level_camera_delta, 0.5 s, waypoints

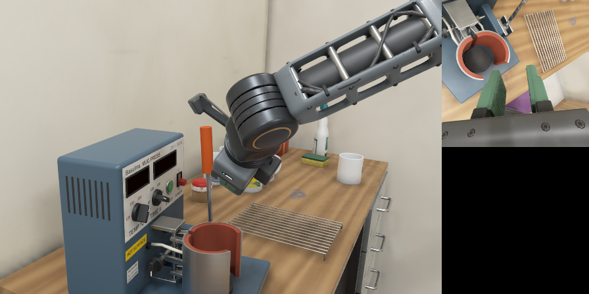R 34 208 598, -9 67 73, 55 -58 60, 30. Camera 475, 1 26 97, 100 -3 0

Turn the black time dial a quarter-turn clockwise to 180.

R439535517544447486500
